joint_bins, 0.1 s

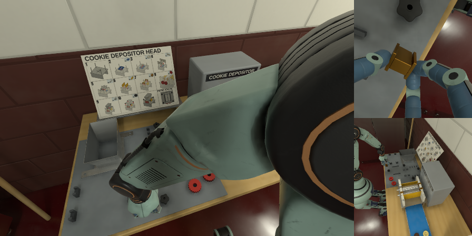R joints -44 7 132 -13 34 -119, 226 236 863, 0 0 -100, -99 11 0, 18, tips 0 -38 147, 6 3 146, -5 3 147. Torso joints 185. Base. Camera 55 186 1437, 68 -21 -70, -29 -96 0

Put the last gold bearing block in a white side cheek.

136 119 130 131 133 140 5 128 128 128 128 128 128 128 128 128 128 128 128 128
